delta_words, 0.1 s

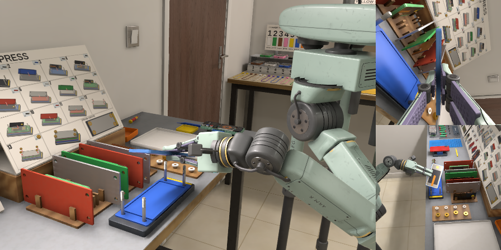R -22 322 775, -74 30 61, 0 -90 44, 7. Base. Camera 1306, 1 31 95, 100 -3 0

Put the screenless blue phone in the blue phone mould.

R right 14 down 22 near 26 tipaway 12 ccw 6 tipleft 1 close 7 B500500500
